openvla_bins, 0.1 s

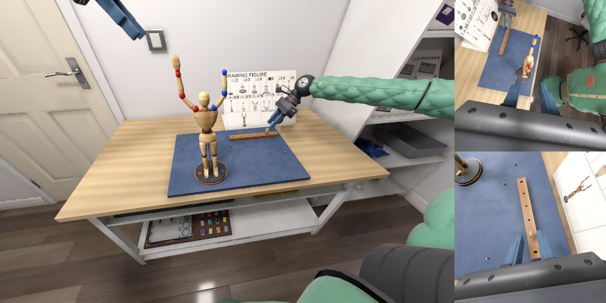R 217 -139 769, -57 68 46, -15 -64 75, 27. L -188 -246 322, 57 59 57, 16 60 -78, 35. Camera 487, 0 -76 -65

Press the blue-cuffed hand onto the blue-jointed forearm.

126 133 132 128 129 129 64 128 128 128 128 128 128 81
